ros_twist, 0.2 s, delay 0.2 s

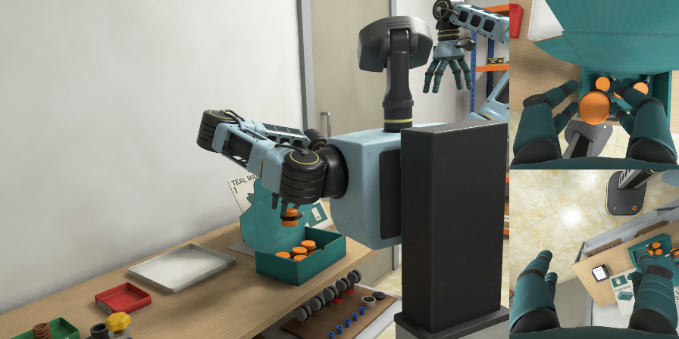R 284 -380 540, 0 0 -100, 0 100 0, 112, tips 19 -66 131, 19 66 131, -19 66 131, -19 -66 131. L 436 106 220, 36 29 -88, 49 -87 -9, 42, tips 19 29 131, 19 -29 131, -19 -30 131, -19 31 131. Base. Camera -727 651 607, 91 -36 -20, -38 -92 -7

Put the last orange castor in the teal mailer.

right_twist: {linear: {x: 0.000, y: 0.000, z: 0.000}, angular: {x: 0.00, y: 0.00, z: 0.00}}
right_gripper: {position: 0.112}
right_thumb: {thumb_x: 0.000, thumb_y: 0.000, thumb_z: 0.000}
right_index: {index_x: 0.000, index_y: 0.000, index_z: 0.000}
right_middle: {middle_x: 0.000, middle_y: 0.000, middle_z: 0.000}
right_ring: {ring_x: 0.000, ring_y: 0.000, ring_z: 0.000}
left_twist: {linear: {x: 0.043, y: -0.166, z: -0.103}, angular: {x: 0.00, y: -0.21, z: -0.09}}
left_gripper: {position: 0.043}
left_thumb: {thumb_x: 0.000, thumb_y: 0.000, thumb_z: 0.000}
left_index: {index_x: 0.000, index_y: 0.000, index_z: 0.000}
left_middle: {middle_x: 0.000, middle_y: 0.006, middle_z: -0.003}
left_ring: {ring_x: 0.000, ring_y: 0.000, ring_z: 0.000}
cmd_vel: {linear: {x: 0.000, y: 0.000}, angular: {z: 0.00}}
